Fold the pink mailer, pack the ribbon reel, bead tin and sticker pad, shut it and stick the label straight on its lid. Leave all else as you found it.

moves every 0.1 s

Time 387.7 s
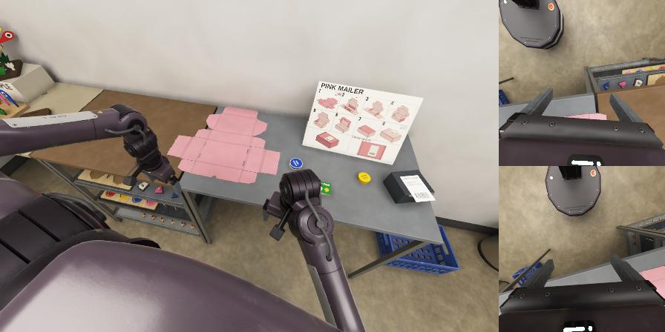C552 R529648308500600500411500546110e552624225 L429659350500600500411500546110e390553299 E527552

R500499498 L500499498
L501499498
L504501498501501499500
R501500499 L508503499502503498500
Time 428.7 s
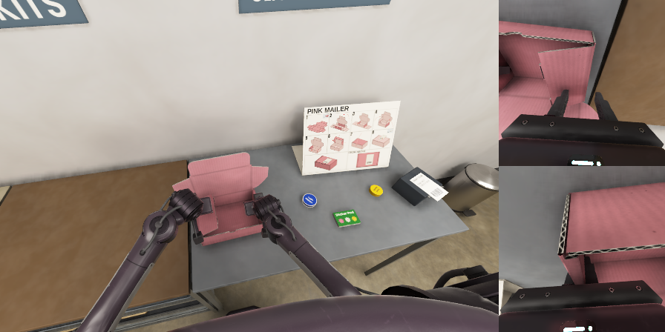C550 R509689355488584553403500477009e564626252 L458669337490591541403500476050e425623234 E488550

L504538510506500502500
L500537509507500501500e480489516
L495533508507500501500
L487527505507500502500
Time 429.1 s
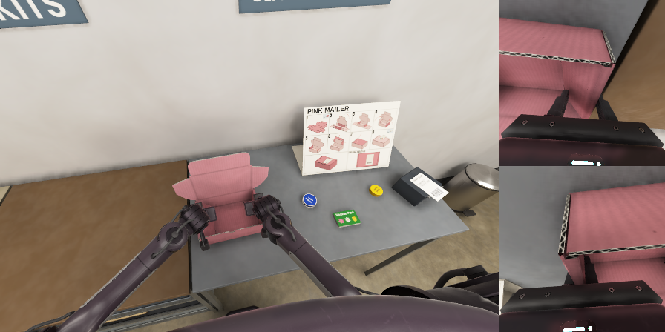C550 R509689355488584553403500478009e564626251 L457684341487586550403500476050e416619240 E488550

L485517503506500502500
L491507501
hold
hold
L499500499500500500460
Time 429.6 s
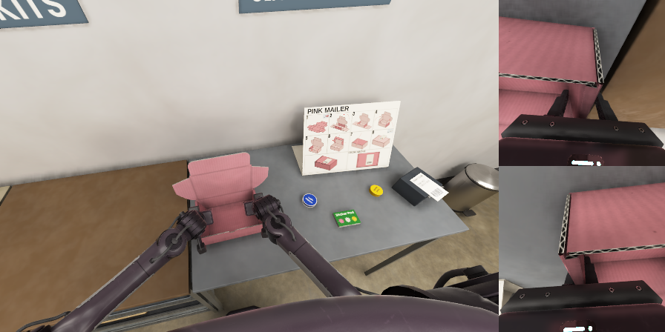C550 R509689355488584553403500478009e564626251 L454688342487584553403500476050e413617240 E488550

L499500499500500500460
L500500499500500500460
hold
L499500500500500501460
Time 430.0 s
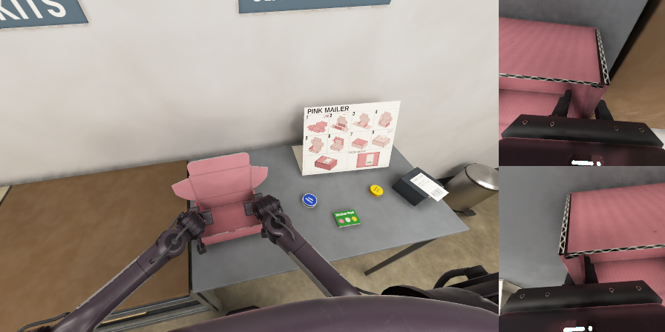C550 R509689355487584553403500477009e564626251 L455688342487584553403501476040e413617240 E488550

L496500500499499501466
L495500499499499501500
hold
R503503499
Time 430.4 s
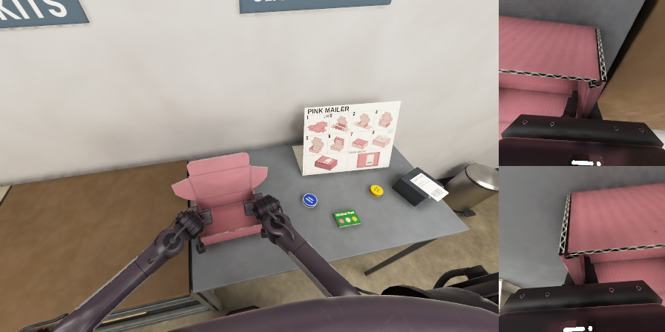C550 R509689355487584553403500477009e564626252 L454687342488584553403502476012e413617240 E488550

hold
hold
R501502499501500500540 L500503501498500507497
R501502499501500500540 L497505501497501513500
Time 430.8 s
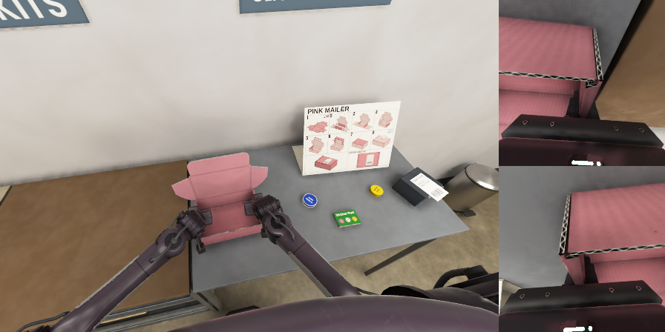C550 R509689355488584553403500478009e564626252 L454687342485584552403497477010e413617241 E488550

R499501500501499500540 L497510500
R499500500501499500540 L498516500498499506497
R498498500501499500540 L498523500
R499495499500499500533 L498526500499499505497
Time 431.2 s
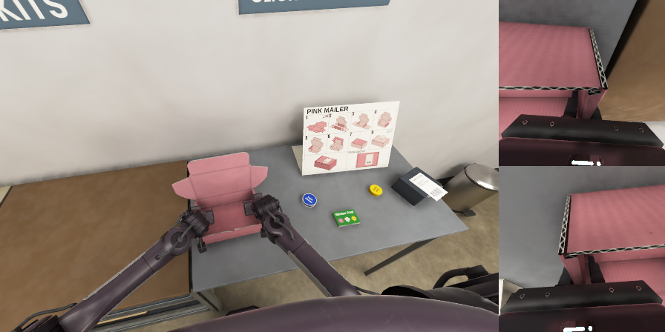C550 R508689356488584553403500477024e563627253 L453689343481583552403491478014e414617245 E488550

R500485499 L498524499
R502475496500500500540
R504464492500500500540
R508458490 L498521500500499503500
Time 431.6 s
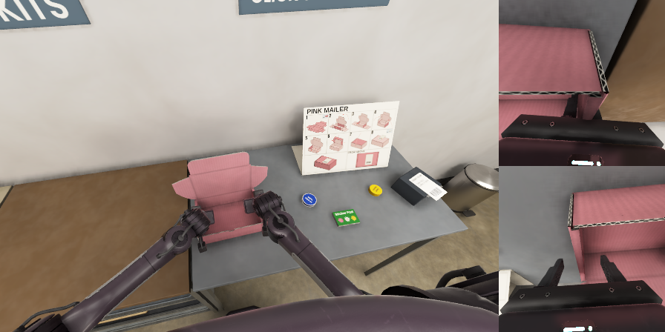C550 R509678353487584553403500477078e567626251 L453690344480584550403491478014e414617246 E488550

R521468497498500500500 L499517500501499500500
R536484505495500499500 L500512500503499497500
R546497510493500498500 L500506501504500495500
R551505512493501498500 L500502501504500495497
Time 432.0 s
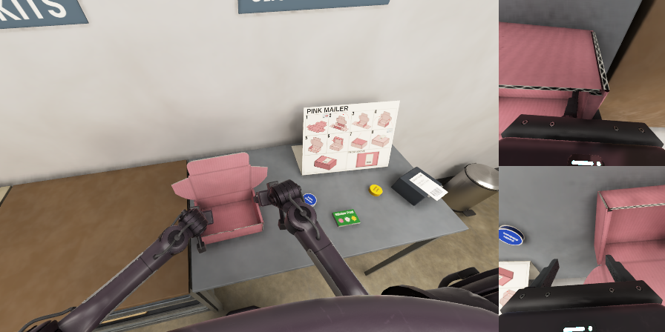C550 R523669353488587548403500477090e565626243 L453689342485585550403496477013e414618242 E488550

R552511510491501498500 L500501501504500497500
R552514509490500497500 L500502500503501499497
R552517509489500497500
R553517510489500497500 L499502500502501501497
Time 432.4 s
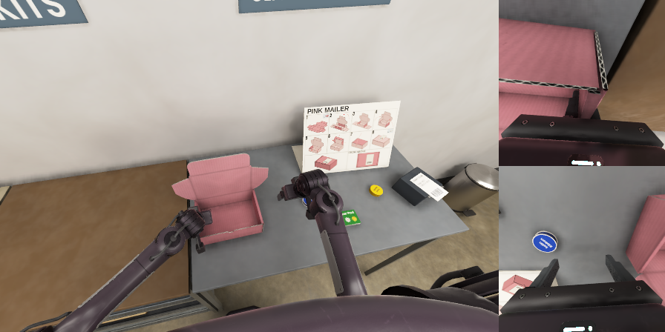C550 R543674356491593537403500477090e556627248 L454689342488585551403500477011e414618240 E488550

R552517510489500497500
R549515509489500497500 L499502500502500501500
R530509505493501498500
R510502501
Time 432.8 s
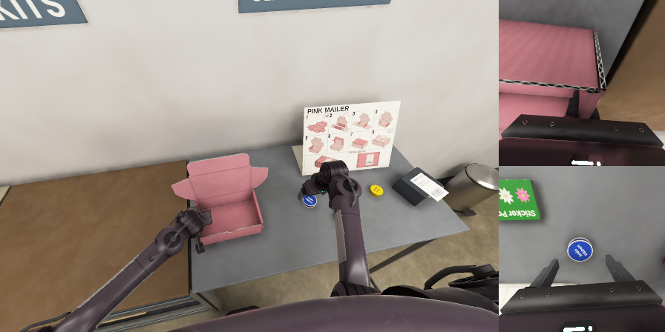C550 R565681360494598520403499477090e556626260 L453689342488585551403500477010e413618239 E488550

hold
R499499499
hold
hold
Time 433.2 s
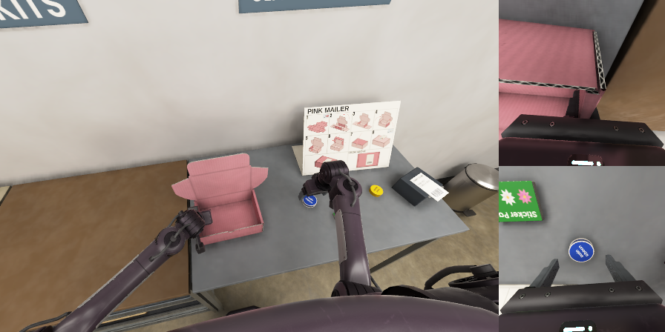C550 R566681360495598520403500477090e557626260 L454689342488585551403500477010e414618240 E488550

R500516500 L500502500502500501540
R501531499500501500478
R501527499
R500513499
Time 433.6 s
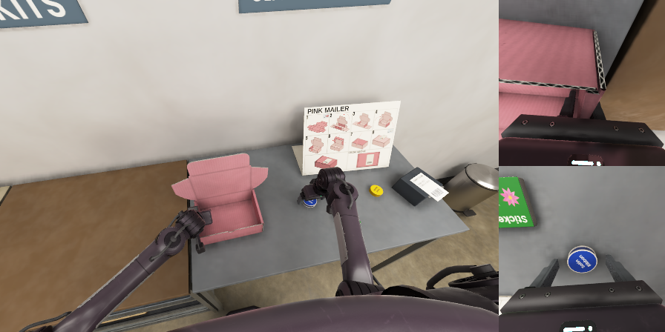C550 R566691360495598520402500478090e560626260 L453689342487585552403500477030e413618240 E488550

R499504500
R499501499 L500503499
hold
R500499499500500500486 L500503499
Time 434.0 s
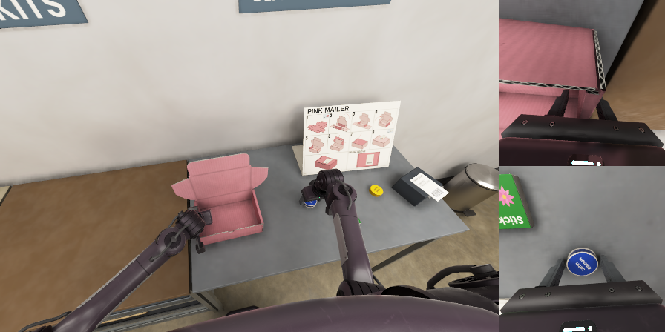C550 R566692360495598520402500478068e560626260 L453689342487584552403500477050e413618240 E488550

hold
hold
hold
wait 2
R495479498500500500504 L502480493
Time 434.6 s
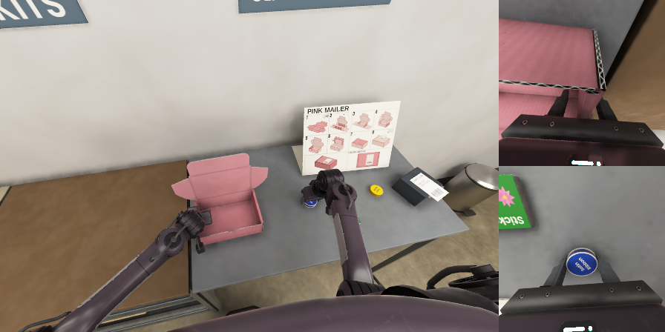C550 R566691360495598520402500478057e560625260 L453688341487585552403499477050e413617240 E488550

R488461496 L502458487e486495489
R472462490 L498448485501500500500e487495485
R457474483 L491453484499500499500
R451479482 L476465486497501499500
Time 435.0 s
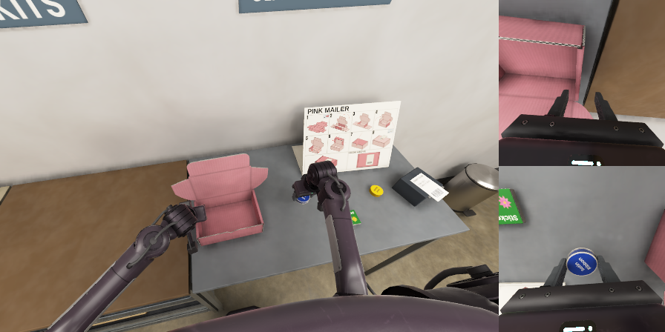C550 R552677355495598520402500478057e556626255 L451668335488585551403500477050e409617232 E488550

R450481483 L461476488495501499500
R450484484 L451483489494500499500
R450486484 L451487489494500499500
R450489483 L466492491495500499500
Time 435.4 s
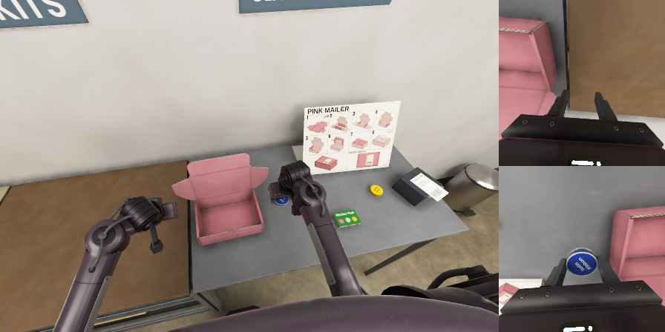C550 R533671350496598520402500478057e556627251 L433662331490589545402500478050e423623221 E488550

R449493482 L485496495
R449496482 L496498498
R448498482
R448499482
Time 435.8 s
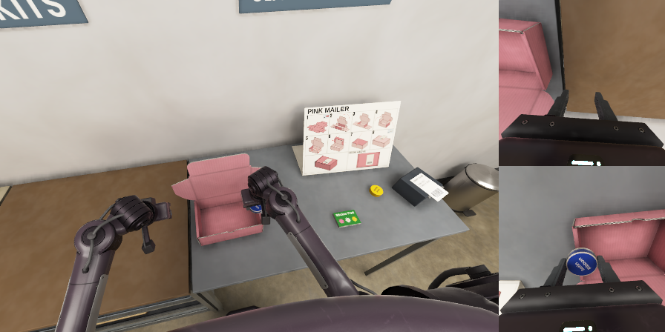C550 R507669341496598520402500478057e558627254 L429661330490590543402500478050e427624221 E488550

R447499482
R447499482
R448500482
R451503483
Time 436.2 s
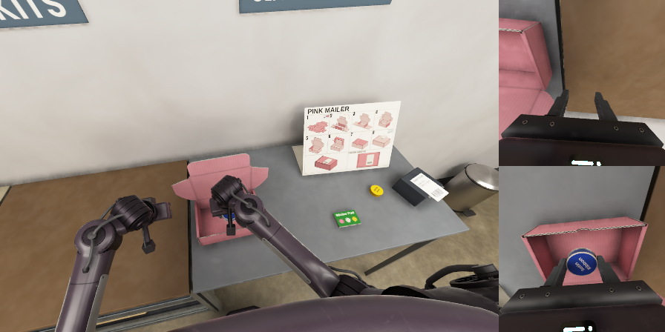C550 R484669334496598520402500478057e554625261 L429661330490590543402500478050e427624221 E488550

R458505485
R475507490
R492508496 L501499499
R501505499
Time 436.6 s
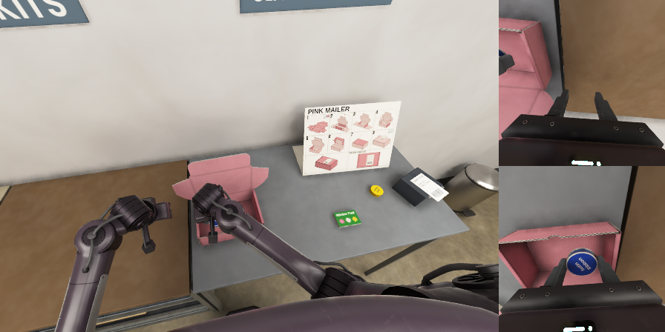C550 R474672331496598520402500478057e549624265 L429661330490590543402500478050e428624221 E488550

R503502499
hold
hold
hold
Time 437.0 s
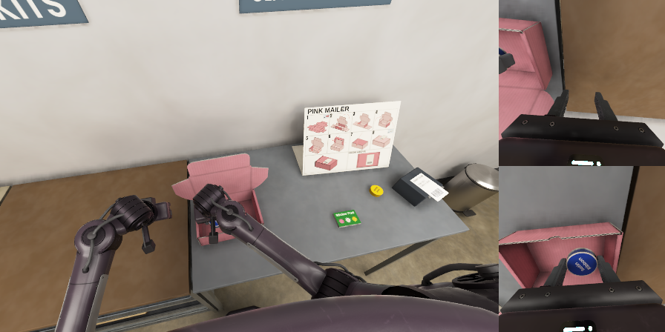C550 R474673331495598520402500478057e549624264 L429661330490590543402500478050e427624221 E488550

hold
R501499500
R502499500
hold
hold
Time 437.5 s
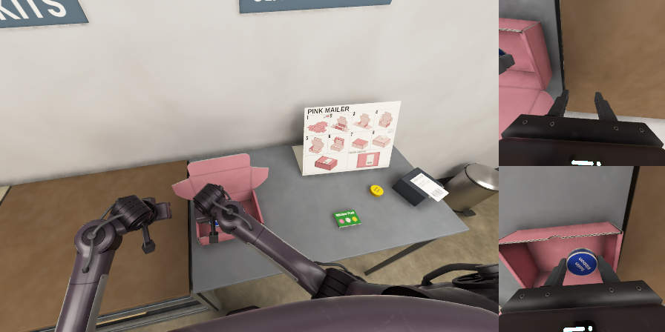C550 R475673331495598520402500478057e549624264 L429661330490590543402500478050e428624221 E488550

hold
R502515499
R502531498
R502538498
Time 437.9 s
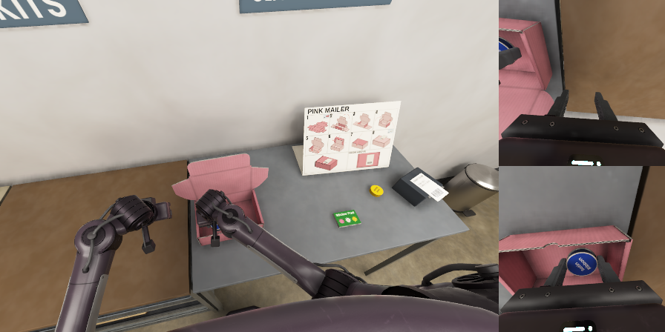C550 R475682330496598520402500478057e549624264 L429661330490590543402500478050e428624221 E488550

R501535499501499500500
R501524500
R501512499500500500511
R501504499
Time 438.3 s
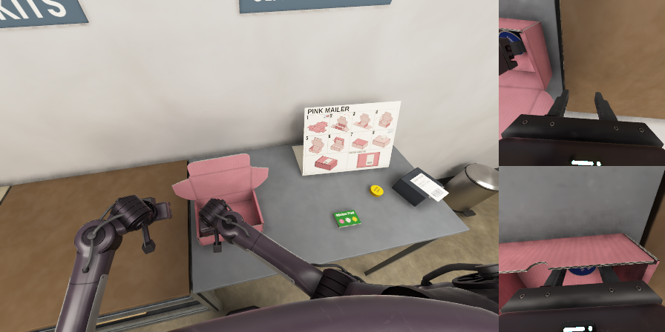C550 R475691330496598520403500478057e548624264 L429661330490590543402500478050e428624221 E488550

hold
hold
hold
hold
R501476499 L485497483502500501500
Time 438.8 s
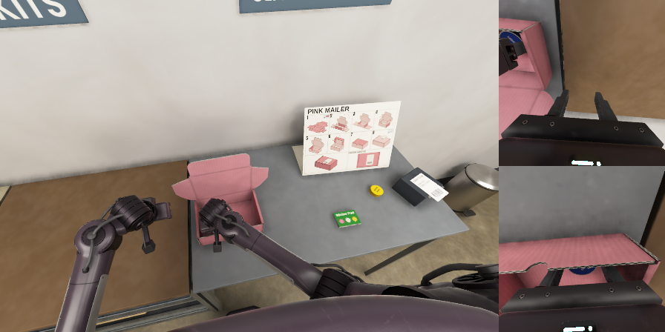C550 R475690330496598520403500478068e548624264 L429661329490590543402500478050e428624221 E488550

R502453499 L469494466504500501500e499496466
R505447499 L463492458504500501500e500494460
R512455501 L466493462504500501500e500492465
R527471507 L480496478e499495480
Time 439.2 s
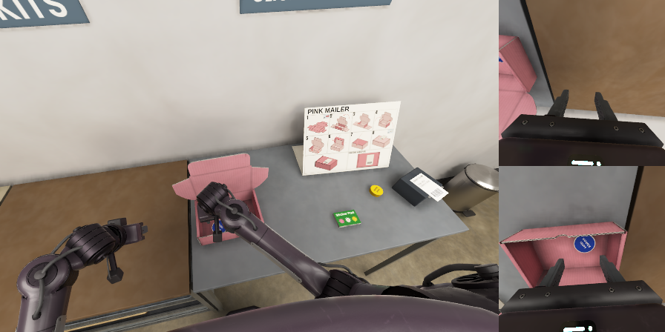C550 R479669332495598521403500478068e551625265 L413658314489587549402500478050e428622205 E488550

R543488512500500501500 L495499493e500499495
R553498514501500501500 Le500501501
R554501514501500500515
R555501513
